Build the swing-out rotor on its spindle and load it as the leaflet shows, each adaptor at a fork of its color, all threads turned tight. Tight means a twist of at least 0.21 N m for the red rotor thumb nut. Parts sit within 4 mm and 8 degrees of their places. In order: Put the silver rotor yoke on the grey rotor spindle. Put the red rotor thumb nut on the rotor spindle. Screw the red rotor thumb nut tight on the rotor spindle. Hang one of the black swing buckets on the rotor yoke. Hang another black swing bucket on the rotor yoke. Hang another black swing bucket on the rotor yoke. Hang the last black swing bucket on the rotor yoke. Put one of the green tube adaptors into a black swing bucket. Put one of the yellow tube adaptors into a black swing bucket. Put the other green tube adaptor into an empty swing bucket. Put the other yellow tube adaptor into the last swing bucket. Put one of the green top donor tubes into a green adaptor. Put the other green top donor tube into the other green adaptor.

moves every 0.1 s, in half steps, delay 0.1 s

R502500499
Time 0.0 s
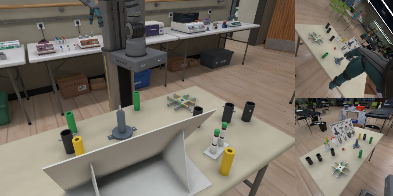C530 R439535488500600500568500427081t513490603i518589604m503590605e472491563

R510508497500504500500t500505501i500495501m500495500
R524520495500510500500
R549536491500520500500m500495500
R572550488500530500500t500506501i500497501m500499500
R591564486500538500500t500501500i500499500m500499500
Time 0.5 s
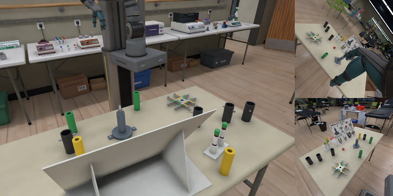C530 R442539488500600500564500423077t513494604i518584605m503585605e468492569

R601572483498544501500
R606578483498546501500
R607580482498546501500i500501500
R607580482500546500500t500499500
R607580482500546500500
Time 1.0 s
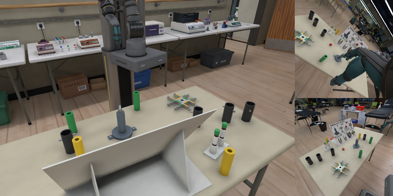C530 R465555484500600500535500406076t513496604i518583605m503584605e469494582

R607582482500546500500
R608582484499546498500
R606580483499544498500
R601576483499544498500
R597574485499542498500
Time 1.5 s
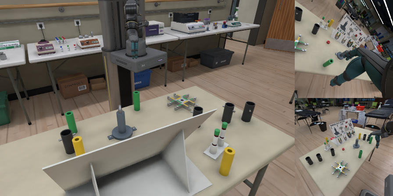C530 R486572481499600500502500400076t513495604i518584606m503584605e479492578

R594572486499540498500
R592572487502536499500
R592570487502536499500
R593562485498538496500
R598558477494540496500
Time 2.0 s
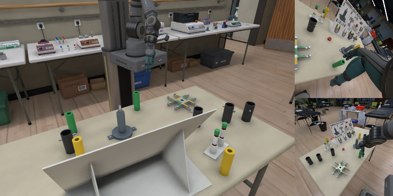C530 R505588479498600504474503404076t513495604i518584606m503584605e487491562

R604564475492542497500
R607578477496544500500
R607584482498546501500
R606586485498546501500
R605584486498546501500
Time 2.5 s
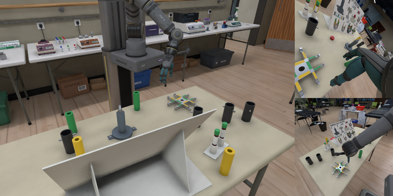C530 R527602474500600501445501416076t513495604i518583606m503584605e480505524

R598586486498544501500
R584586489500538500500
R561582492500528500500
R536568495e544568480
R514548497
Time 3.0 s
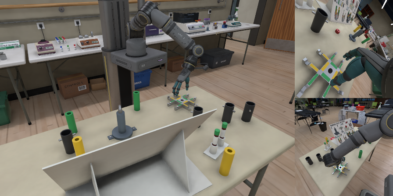C530 R545620472499600501424500435076t513495604i518583606m503584605e501527510

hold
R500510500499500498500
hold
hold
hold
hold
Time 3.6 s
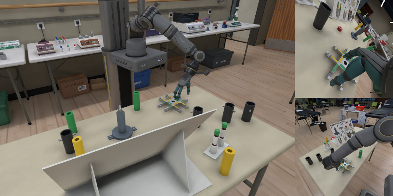C530 R546625472500600500423500436076t513495604i518583606m503584605e504532509

hold
R482496496500502500500
R463492489
R443488484500504500500
R433490482500504500500
R443498484500504500500
R461506488
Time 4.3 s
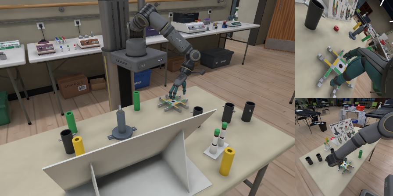C530 R539624470500600500422500437076t513495604i518583606m503584605e499529508

R481508494
R492506497
hold
hold
hold
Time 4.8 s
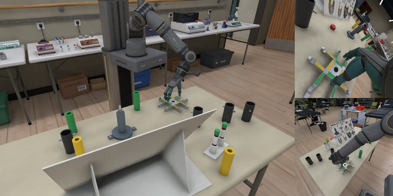C530 R534625468500600500422500438076t513495604i518583606m503584605e496528508

R499520503500502500500e501516493
R500538504t500503500i500498500m500497500e505528488
R500550504t500505500i500496500m500495500
R499548503t500505500i500496500m500495500
R498532501t500505500i500496500m500495500
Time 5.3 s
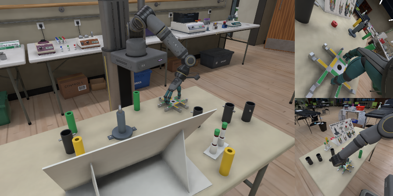C530 R534631469500600500421500439069t513499605i518580606m503580605e497531507

Rt500505500i500497500m500495500
Rt500505500i500497500m500495500
Rt500505500i500497500m500495500
R500500500t500505500i500497500m500498500
Rt500499500i500497500m500501500
Ri500501500
Rt500509500i500496500m500496500
Rt501520499i500489500m500493500
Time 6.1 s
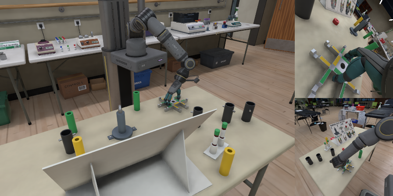C530 R533634469500600500421500439059t513504605i518575606m504575605e498534506

R500498500t501527496i500484499m500490499
R499484498
R499464498i499484499m500489498
R499436498
R497412499e476446519
R489392496e466434526
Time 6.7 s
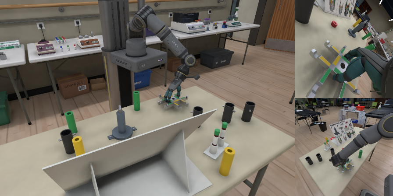C530 R533628469500600500421500439054t513507605i517574606m503574605e497531507

R479382495500498500500e460430531
R466380490e454426539
R456386488500496500500e453430544
R453396486e454436546
R455410487501496502500
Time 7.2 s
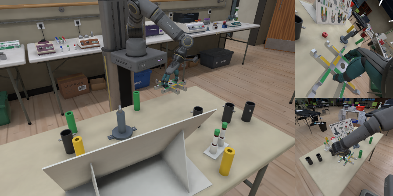C530 R529606467500600500422500438054t513507605i517574606m503574605e488516514

R463430489
R471450492
hold
R492486497
hold
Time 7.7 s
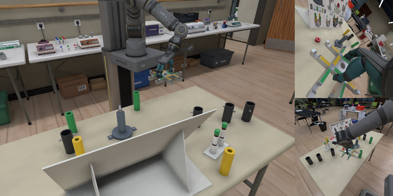C530 R521592465500600500423500436054t513507605i517574606m503574605e482507521

hold
hold
B501499499
B506493493
B514483481
B524471468
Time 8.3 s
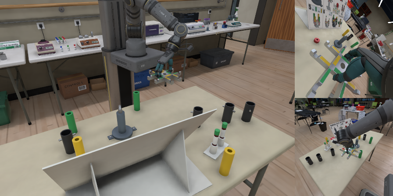C530 R520592464500600500422500437054t513507605i517574606m503574605e482507520

B532461458
B536456453
B535456453
B531461458
B524470467
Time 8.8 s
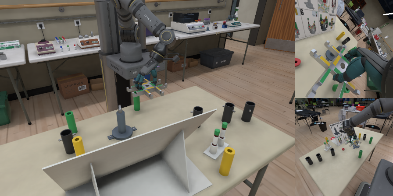C530 R497592430500600500413500450054t513507605i517574606m503574605e469507495

B515482480
B509494493
B515500500
B527501501
B533500500
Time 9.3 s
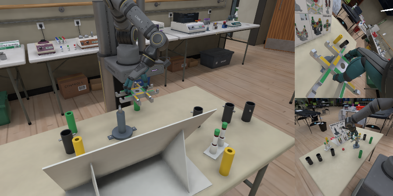C530 R490592420500600500411500454054t513507605i517574606m503574605e464507482

B526500500
B512500500
hold
R496494506t500525496i500484499m501490499
hold
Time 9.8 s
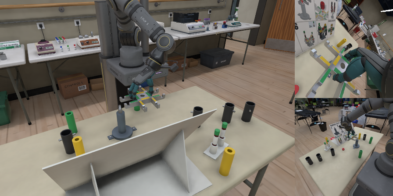C530 R495592411500600500411500454054t513507605i517574606m503574605e469507474

hold
hold
hold
R479494499500498500500
R454490498500496500500
R419484496500494500500
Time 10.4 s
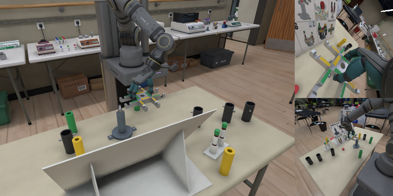C530 R495592411500600500411500454054t512507605i518574606m504574605e469507474

R396482494500492500500
R394492495500490500500e463478543
R408508495
R440526497500494500500
R468534498
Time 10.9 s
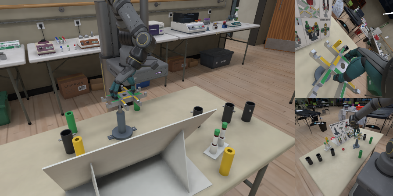C530 R476591410500600500414500449054t512507605i518574606m504574605e462503482

R488528499
hold
Rt502525496m499489498
hold
hold
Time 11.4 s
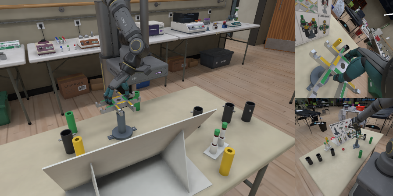C530 R472596409500600500415500448054t512507605i518574606m504574605e460504481

R501498502500502500500
R501500502
R501502502498504501500
R501504502
R501512502
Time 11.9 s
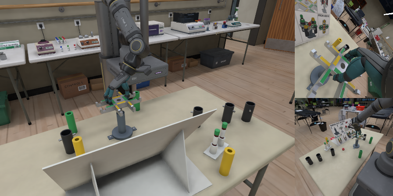C530 R472596410500600500414500449054t512507605i517574606m503574605e460504480

R501522502
R502528499
R502528499
R502526499
R500524500
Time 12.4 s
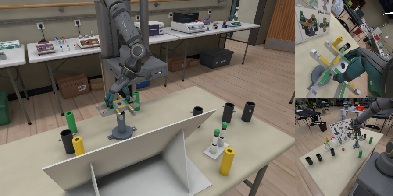C530 R472600410500600500414499450054t513507605i517574606m503574605e460506478

R500524500
R500520500
R500512500
hold
hold
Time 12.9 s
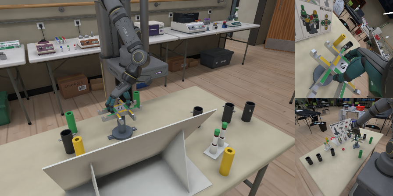C530 R472606410500600499414499450054t512507605i517574606m503574605e460508475

Rt501519498i500488499m501492499
Rt500507500i500496500m500497500
Rt500499500i500501500m500501500
Rt500499500i500501500m500501500
Rt500499500i500502500m500502500
Rt500499500i500502500m500503500
Rt500494500i500506500m500506500
R500496500t500490500i500507501m500508500
R500480500t500492500i500506500m500505500e494494510
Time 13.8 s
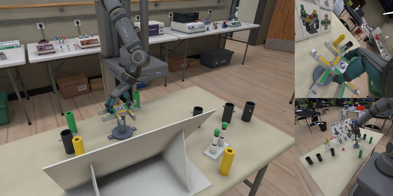C530 R472606410500600499414499450063t513502605i518578606m503578605e460508475

R502460499
R506436499
R518424500500498500500t500502500i500499500m500498500
R542436499500494500500t500508500i500493500m500492500
R568460502502490499500t500511500i500489500m500488500
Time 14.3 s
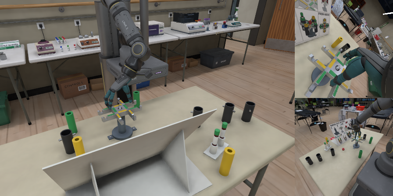C530 R473597410500600499414499450076t513495605i518583606m503583605e461504480

R597494501502488499500t500510500i500490500m500488500
R614520501502486499500t500508500i500492500m500495500e528526457
R626538502500484500500t500503500i500497500m500497500e534538443
R628546501500482500500t500503500i500497500e541546439
R623554501500482500500t500501500i500500499m500498500e550550439
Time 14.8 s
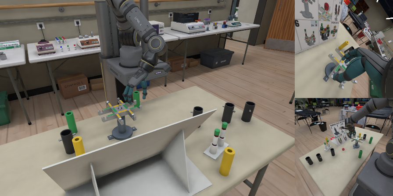C530 R492595410500600500418500442050t513508605i518570606m503570605e467506475

R614562501499484498500t500509499i500494499m500496499e554556444
R595576502499488498500t500499500i500499500m500499500e552560447
R577586502499490498500t500499500i500501500e550564453
R552594501500492500500e544564458
R536594500e536562464
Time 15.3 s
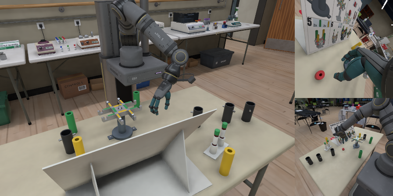C530 R515609411500600500425500434045t513510605i518567605m503568605e477518463

R519580502
R509560500499498498500
R503536501
R500516500
hold
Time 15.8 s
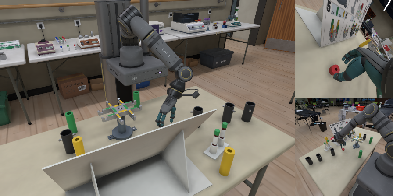C530 R520624411500600500427500432046t513510605i518569605m503568605e483528458

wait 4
R499498498
hold
hold
hold
R498516501
R496532502t500503500i500497500m500497500
R496544502t500505500i500495500m500495500
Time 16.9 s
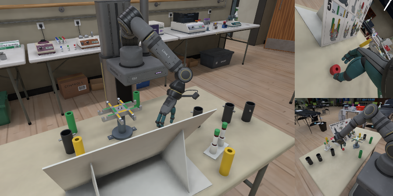C530 R520626411500600500427500432046t513510605i518569605m503568605e483529458

R498542501i500495500m500495500
R498528501t500505500i500495500m500495500
Rt500505500i500495500m500495500
Ri500495500m500495500
Rt500505500i500496500m500495500
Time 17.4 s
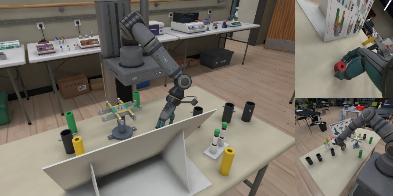C530 R519633411500600500427500432033t513516605i518562605m503561605e485533456

R500500500t500505500i500496500m500494500
Rt500500499i500501500m500494500
Rt500505499i500498500m500498499
R500498500t500512497i500494498m501498498
R500480500t500514497i500493498m501498498
